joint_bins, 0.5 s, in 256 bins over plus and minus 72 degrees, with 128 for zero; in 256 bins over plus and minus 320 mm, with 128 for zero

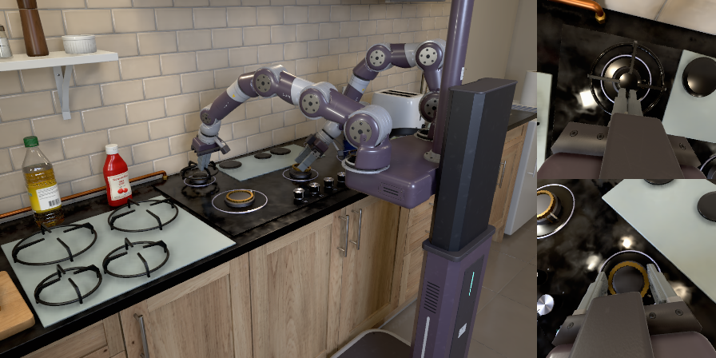R joints -14 14 68 74 112 28 -147, 482 16 963, 40 54 -74, 81 -59 0, 71. L joints 15 69 -6 63 11 33 -24, 674 334 986, 38 0 -93, -1 -100 0, 6. Torso joints 800. Base. Camera -581 1111 1523, 70 -61 -38, -66 -75 -2

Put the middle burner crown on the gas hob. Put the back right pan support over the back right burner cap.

125 135 120 128 121 122 137 166 128 132 129 125 129 125 127 0 128 128 128 128
